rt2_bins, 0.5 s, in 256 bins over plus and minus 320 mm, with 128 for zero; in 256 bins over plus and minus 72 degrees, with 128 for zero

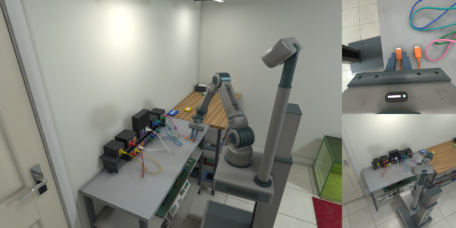R 402 -212 16, 9 61 -79, 99 -15 0, 16. Base. Camera 70 1116 848, 33 -85 -42, -93 -36 0

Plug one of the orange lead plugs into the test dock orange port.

0 128 128 139 127 129 128 255 128 128 128
